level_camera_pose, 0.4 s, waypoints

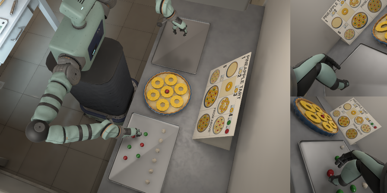R -182 1249 312, 0 100 -1, 100 0 6, 33, tips 13 16 105, 21 62 105, 6 62 105. L 88 1158 864, -1 100 0, -95 0 32, 24, tips 13 -14 105, 13 -65 106, 5 -37 62. Base. Camera 1293, -9 92 39, 100 9 0
R454812328500600499600500506033t500500500i500500500m500500500 L522790466499600500405500532024t500500500i500500500m500500500 B500500500

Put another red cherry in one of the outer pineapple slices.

R454818328500600500600500505017t500509500i499491500m500491500 L522790466499600500405500532023t501500500i500499500m500500499 B501501500
